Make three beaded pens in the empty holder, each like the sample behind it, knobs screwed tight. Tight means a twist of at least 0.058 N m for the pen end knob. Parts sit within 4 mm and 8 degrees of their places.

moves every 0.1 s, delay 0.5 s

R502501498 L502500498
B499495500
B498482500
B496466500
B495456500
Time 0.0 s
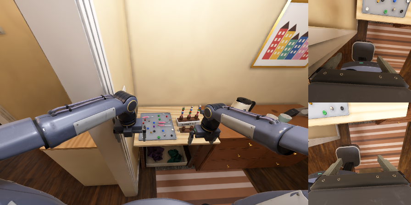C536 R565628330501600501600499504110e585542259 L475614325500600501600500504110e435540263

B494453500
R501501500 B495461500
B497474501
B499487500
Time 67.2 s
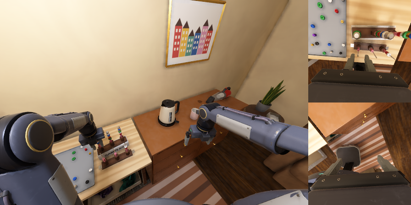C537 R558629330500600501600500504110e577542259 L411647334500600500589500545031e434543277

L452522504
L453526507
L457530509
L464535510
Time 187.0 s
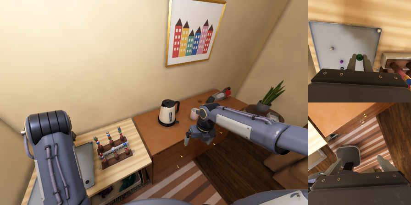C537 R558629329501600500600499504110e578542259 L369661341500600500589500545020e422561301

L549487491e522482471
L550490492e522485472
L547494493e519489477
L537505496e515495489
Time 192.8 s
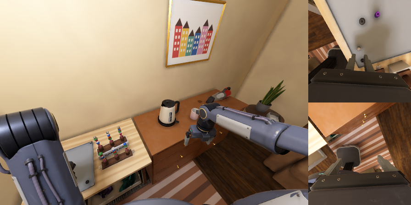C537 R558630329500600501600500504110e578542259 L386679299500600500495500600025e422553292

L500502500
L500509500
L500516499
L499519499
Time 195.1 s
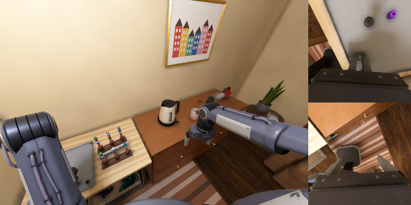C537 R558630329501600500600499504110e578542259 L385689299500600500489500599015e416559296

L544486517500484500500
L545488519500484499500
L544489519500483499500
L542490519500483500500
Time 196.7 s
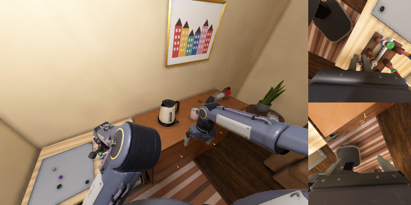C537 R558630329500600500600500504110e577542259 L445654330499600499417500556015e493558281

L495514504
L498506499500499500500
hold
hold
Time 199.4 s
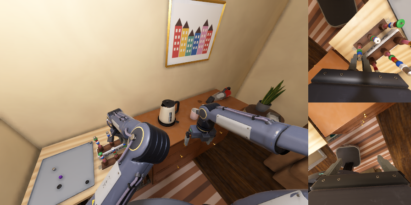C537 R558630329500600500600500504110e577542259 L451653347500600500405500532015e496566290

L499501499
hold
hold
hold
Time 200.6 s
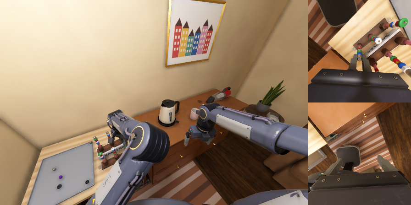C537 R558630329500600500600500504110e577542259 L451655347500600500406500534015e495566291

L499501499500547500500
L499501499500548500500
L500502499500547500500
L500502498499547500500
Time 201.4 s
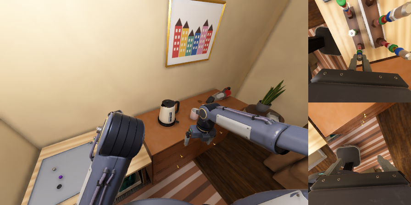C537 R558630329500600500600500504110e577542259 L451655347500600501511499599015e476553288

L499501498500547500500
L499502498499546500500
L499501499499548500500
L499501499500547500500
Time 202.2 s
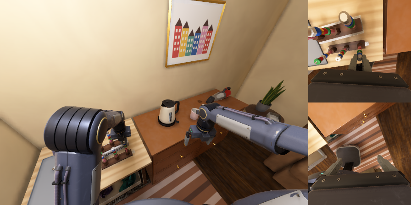C537 R558630329500600500600500504110e577542259 L451655347500600500600500503015e455547288

L500501499500547500500
L500502498500546500500
L500501498500546500500
L500501498500546500500
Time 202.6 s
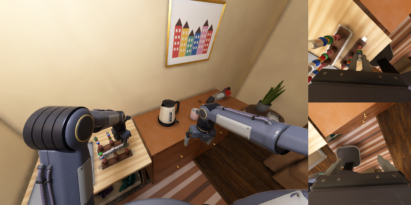C537 R558630329500600501600500504110e577542259 L451655347500600500577500437015e447547288

L499502499499548500500
L499502499499547500500
L500502498500547500500
L500501498500547500500
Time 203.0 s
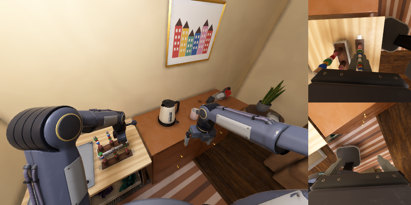C537 R558630329500600500600500504110e577542259 L451655347499600500517500401015e440547288

L499501498499546500500
L499502499499547500500
L499502499500547500500
L500501498500540500500
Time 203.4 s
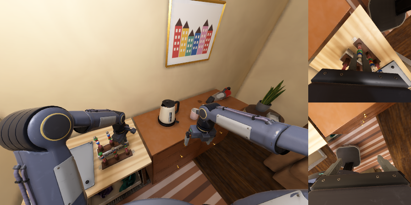C537 R558630329500600500600500504110e577542259 L451655348499600501447500415015e433548289

L500501498500521500500
L500501499500506500500
hold
hold
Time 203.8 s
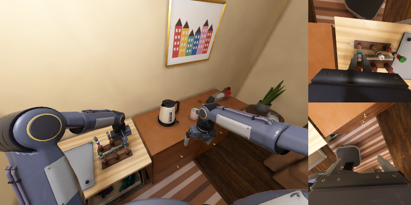C537 R558630329500600500600500504110e577542259 L451655348500600501404500471015e428550289

L499501499499500500510
hold
hold
hold
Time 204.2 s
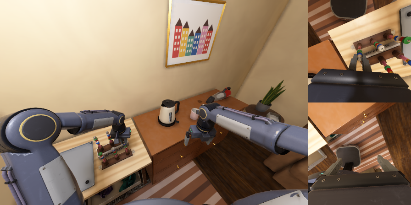C537 R558630329500600500600500504110e577542259 L451655347500600501400500498015e426550289

L500501499500492500500
L501501499500471500500
L501501499500454500500
L500501499500448500500
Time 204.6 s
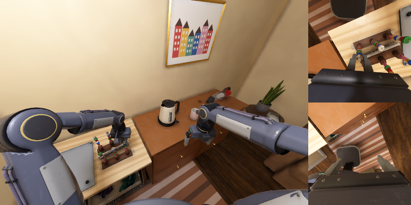C537 R558630329500600500600500504110e577542259 L451655347500600500400500498025e426551290

L500501499500446500500e515494496
L500501499500447500500
L500500499500446500500
L500500499500446499500
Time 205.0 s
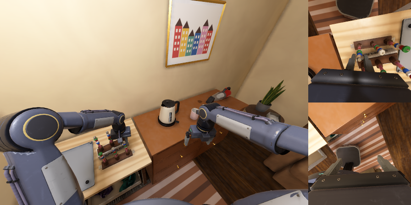C537 R558630329500600500600500504110e577542259 L451655347500600500408500461025e429550289

L500501499500447499500
L500501499500447500500e516496497
L500501500500446500500
L500501499500446499500
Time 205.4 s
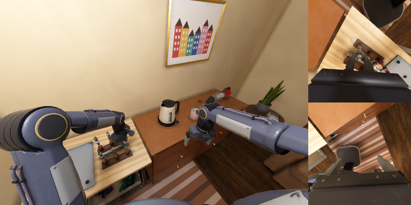C537 R558630329500600500600500504110e577542259 L451655347500600500465500406025e435548289

L500501499500447499500
L500500499500448499500e520498497
L500500500499447499500
L500501499499448500500
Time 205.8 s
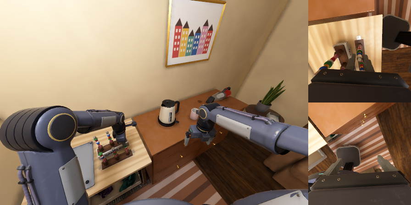C537 R558630329500600500600500504110e577542259 L451655347501600501544501410025e441547288

L499501499500447500500
L499501499500446500500
L500501499500447499500
L500501499500448499500e524503498
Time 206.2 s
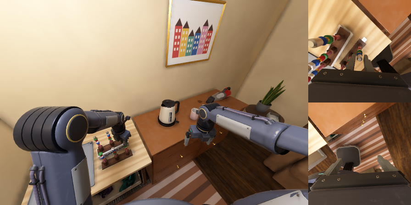C537 R558630329500600500600500504110e577542259 L451655347501600501595499470025e449546288

L499501499500448499500
L500501499500446500500
L500501499500446500500
L499501499500447499500
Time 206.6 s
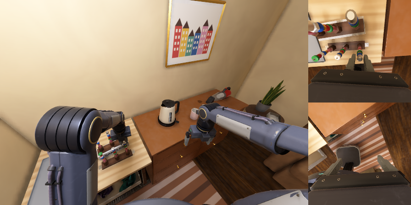C537 R558630329500600500600500504110e577542259 L451655347500600502587499549025e458547287

L499501499500448499500
L500501499500448499500e528512501
L500501500500456500500
L500501500500475500500
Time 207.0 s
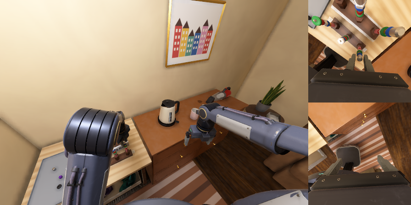C537 R558630329500600500600500504110e577542259 L451655347499600502525499597025e470550287

L500501500
hold
hold
L499501499500500500475
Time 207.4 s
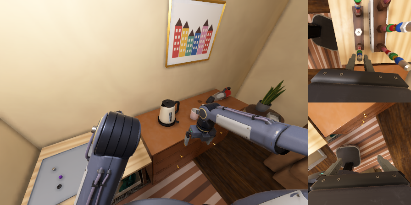C537 R558630329500600500600500504110e577542259 L451655347499600501452499588025e481555288

hold
hold
hold
hold
hold
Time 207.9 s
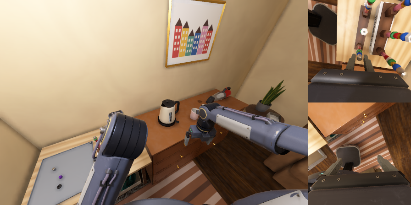C537 R558630329500600500600500504110e577542259 L451655348499600501446499584025e482555289

L500501499500502500500
L500501499500518500500
L499501499500539500500
L499501499500551500500
L499501499500553500500
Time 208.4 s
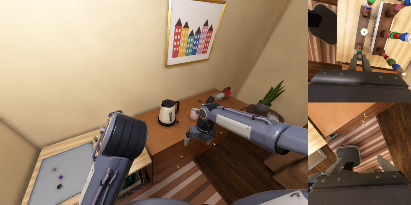C537 R558630329500600500600500504110e577542259 L451655348499600501446499584015e482555289

L499501499500552501500
L499501499500552501500
L499500499500553501500e479493497
L499500499500554501500
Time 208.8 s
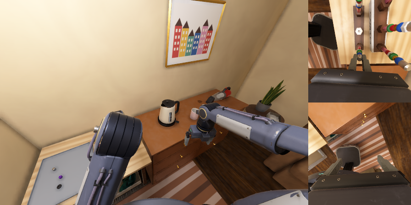C537 R558630329500600500600500504110e577542259 L451655348500600501484499599015e474552288

L499501499500552501500
L499501499500552501500
L499500499500554501500
L499500499500553501500
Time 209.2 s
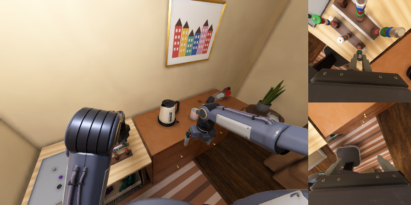C537 R558630329500600500600500504110e577542259 L451655348500600501560499580015e463548288

L499501499500553501500
L499501499500552501500e484499499
L499501499500553502500
L499500499500553502500
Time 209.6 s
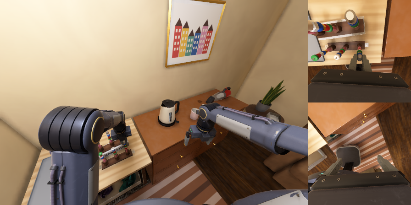C537 R558630329500600500600500504110e577542259 L451655348500600501599500512015e453547288

L499500499500553501500
L499500500500552501500
L500501500500552501500
L500501499500552501500
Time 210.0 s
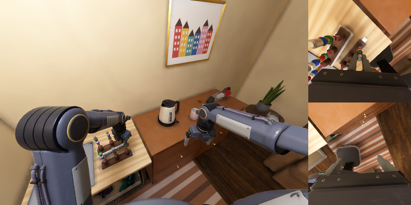C537 R558630329500600501600500504110e577542259 L451656348500600501577501437015e445547288

L500501499500553500500e488501498
L499501499500554500500
L500500499500553501500
L500500499500553501500
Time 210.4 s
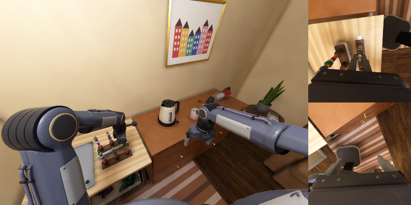C537 R558630329500600500600500504110e577542259 L451655348499600501508501400015e437548289

L499501499500552501500
L499501499500551500500
L499501498500535500500
L499501498500515501500
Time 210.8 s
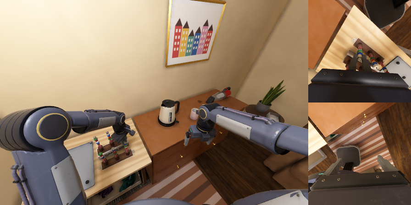C537 R558630329500600500600500504110e577542259 L451655348500600501433501426015e432549289

L500501499500503501500
hold
hold
L499500499500499500510
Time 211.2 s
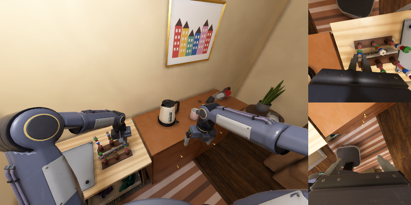C537 R558630329500600500600500504110e577542259 L451655348500600501400500492015e426551290

L499500499500500500509
hold
L500501499
L500501499500498500500
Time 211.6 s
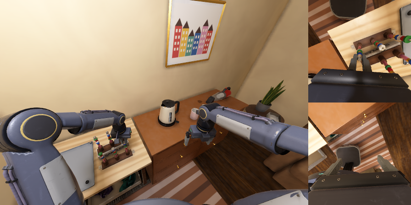C537 R558630329500600500600500504110e577542259 L451655348500600501400500499015e426551290

L500501499500481500500
L500501499500461500500
L501501499500450499500e514494496
L501501499500446499500
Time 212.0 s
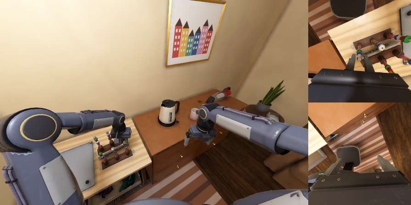C537 R558630329500600500600500504110e577542259 L451655348500600501400500499025e426551290

L500500499500447500500
L499500499500448500500
L500501499500448499500
L500501499500446499500
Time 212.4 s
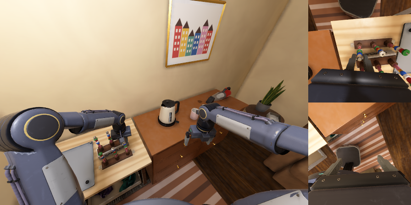C537 R558630329500600500600500504110e577542259 L451655348500600501413501451024e430549289

L500501499500446499500e516496496
L500501499500448499500
L500501499500448500500
L500501499500446500500
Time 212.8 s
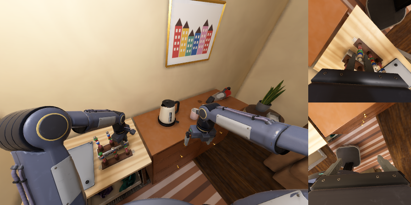C537 R558630329500600500600500504110e577542259 L451655348500600501475501403024e435548289

L500500499500446499500
L500500499500446499500e519498497
L500501499500448499500
L500501499500448499500
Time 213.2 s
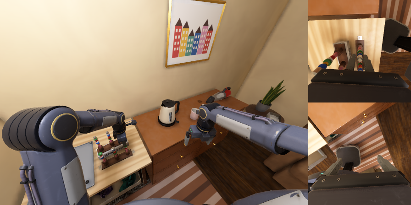C537 R558630329500600500600500504110e577542259 L451655348500600501553501415024e442547288

L499501499500448499500
L499501499500447499500e523501498
L500501499500448499500
L500501499500448499500
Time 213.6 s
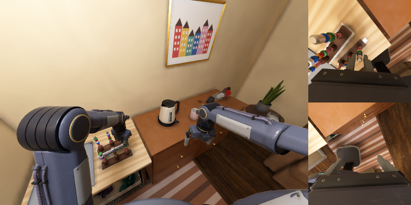C537 R558630329500600500600500504110e577542259 L451655348500600502598500481024e450546287

L500501499500447499500
L500501499500448499500
L500501499500447499500
L499501499500447499500e529510500
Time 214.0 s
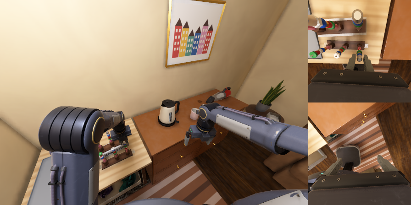C537 R558630329500600500600500504110e577542259 L451655348500600502582499557024e460547287

L499501499500448500500
L500501500500449499500
L500500500500466499500
L499500499500486500500
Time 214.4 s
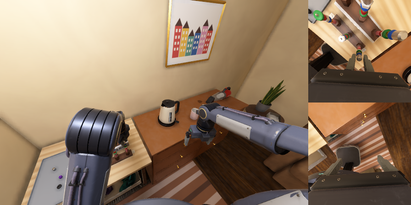C537 R558630329500600500600500504110e577542259 L451655348500600502515498599024e470550288

hold
hold
hold
L500501499500501500476
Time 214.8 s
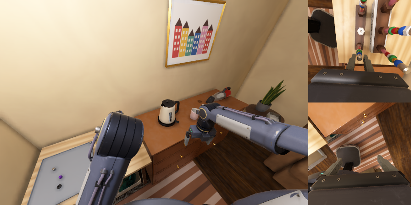C537 R558630329500600500600500504110e577542259 L451655348500600502448498586024e481555288

hold
L499501499
hold
hold
hold
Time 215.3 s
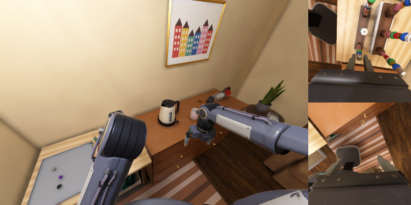C537 R558630329500600500600500504110e577542259 L451655348499600502447498585024e481555288

L499501499500508500500
L499501499500529500500
L499501499500546501500
L499501499500552501500
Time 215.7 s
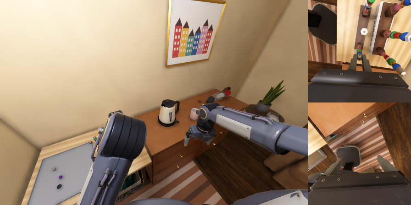C537 R558630329500600500600500504110e577542259 L451655348500600502447498585015e481555288

L499501499500553501500
L499501499500553501500
L499501499500553501500e478492497
L499501499500553501500
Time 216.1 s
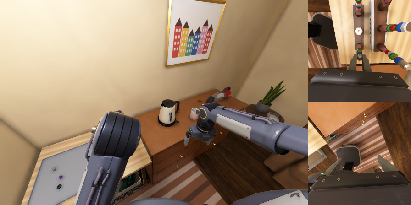C537 R558630329500600500600500504110e577542259 L451655348500600501483498599015e475552288

L500501499500553501500
L499501499500552501500
L499501499500553501500
L499501499500553501500
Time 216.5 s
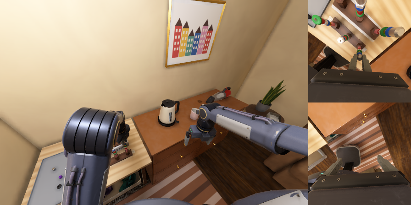C537 R558630329500600501600500504110e577542259 L451655348500600501560499580015e464548287

L499501499500553501500
L499501499500553502500e484499498
L499501499500553502500
L500501500500553501500
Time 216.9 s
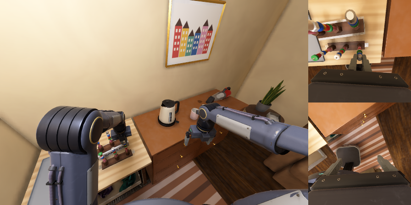C537 R558630329500600500600500504110e577542259 L451655348500600502599500512015e454547287

L499501500500553501500
L499501499500552501500
L499501499501552501500
L500501499501553502500e488500498
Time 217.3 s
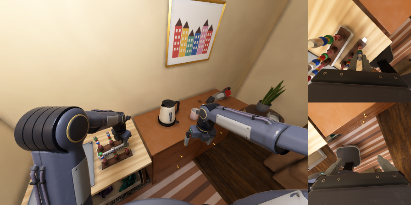C537 R558630329500600500600500504110e577542259 L451655348499600502577502437015e445546288

L500501499500553502500
L500501500500553501500
L499501500500552500500
L499501499500553501500
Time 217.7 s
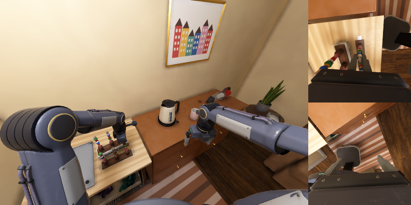C537 R558630329500600500600500504110e577542259 L451655348500600502508502400015e437547288

L500501499500554501500
L500501498500552501500e491502498
L500501498500544501500
L500501499500525500500
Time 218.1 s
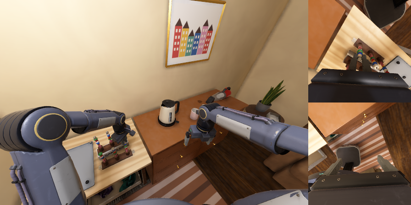C537 R558630329500600500600500504110e577542259 L451655348500600502434501425015e432549289

hold
hold
L500500499500500501500
hold
